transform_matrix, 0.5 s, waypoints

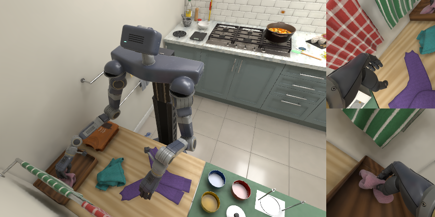R 630 -364 848, 43 0 -90, 90 0 43, 4, tips 11 34 124, 24 51 126, 4 55 127, -13 49 123, -28 49 110. L 487 200 1003, 1 0 -100, -95 32 -1, 47, tips 15 -16 124, 21 -78 125, 4 -78 125, -13 -78 122, -28 -80 109. Base. Camera 662 423 1899, -58 -33 -75, -44 90 -6
right matrix: 0.000 0.905 0.426 0.630 1.000 0.000 0.001 -0.364 0.001 0.426 -0.905 0.848; gripper: 0.004; thumb: 0.011 0.034 0.124; index: 0.024 0.051 0.126; middle: 0.004 0.055 0.127; ring: -0.013 0.049 0.123; little: -0.028 0.049 0.110
left matrix: -0.324 -0.946 0.006 0.487 -0.946 0.324 -0.001 0.200 -0.001 -0.006 -1.000 1.003; gripper: 0.047; thumb: 0.015 -0.016 0.124; index: 0.021 -0.078 0.125; middle: 0.004 -0.078 0.125; ring: -0.013 -0.078 0.122; little: -0.028 -0.080 0.109
base: 0.000 0.000 0.000

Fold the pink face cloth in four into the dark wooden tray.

right matrix: 0.000 0.911 0.413 0.605 1.000 -0.001 0.004 -0.364 0.004 0.413 -0.911 0.830; gripper: 0.000; thumb: 0.018 0.058 0.115; index: 0.020 0.038 0.120; middle: 0.005 0.044 0.122; ring: -0.013 0.047 0.122
left matrix: -0.324 -0.946 0.005 0.487 -0.946 0.324 -0.002 0.200 0.000 -0.005 -1.000 1.003; middle: 0.004 -0.077 0.125
